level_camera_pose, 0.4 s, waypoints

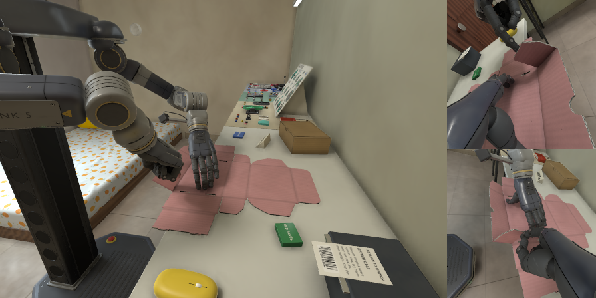R -156 276 446, -27 96 10, 68 12 72, 0, tips 33 78 95, 29 110 121, 5 40 64, -10 37 58, -22 37 54. L -74 352 602, 3 100 -2, -21 3 98, 96, tips 15 37 105, 21 -130 107, 4 -130 109, -13 -131 105, -31 -125 83. Base. Camera 1149, 0 39 92, 100 -1 0
R461569362473596510568512572000t500500500i500500500m500500500r500500500l500500500 L481588400503600498479503598096t500500500i500500500m500500500r500500500l500500500 B500500500

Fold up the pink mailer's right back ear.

R469562351473593526582508557000i500499500l501500501 L482589401530595495481511598096t501499501m500502502
